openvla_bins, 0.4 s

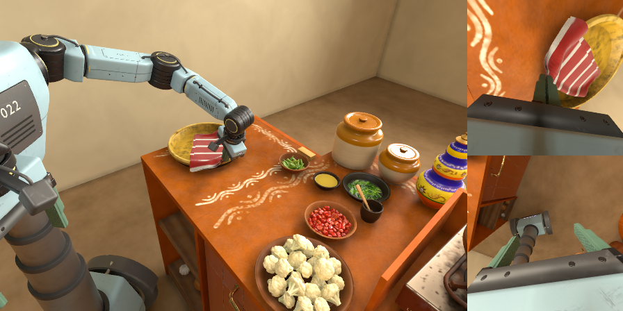R -265 129 398, 0 81 59, -16 58 -80, 110. L -28 6 1082, -21 54 82, -45 -79 40, 2. Camera 1486, 0 -81 -59

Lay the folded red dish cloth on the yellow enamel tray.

128 128 128 128 128 128 255 128 128 128 128 128 128 47
